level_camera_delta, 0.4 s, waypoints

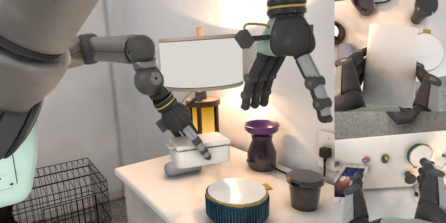R 194 122 549, 0 100 0, -48 0 88, 126, tips 0 -75 145, 23 74 147, 0 74 147, -23 74 147. L 67 294 861, 51 85 13, 24 0 -97, 89, tips 0 55 145, 23 -52 147, 0 -52 147, -23 -52 147. Camera 1296, -1 21 98, 100 7 0

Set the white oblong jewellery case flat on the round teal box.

R500499499 L553502422500509499485t500477500i500514500m500514500r500514500
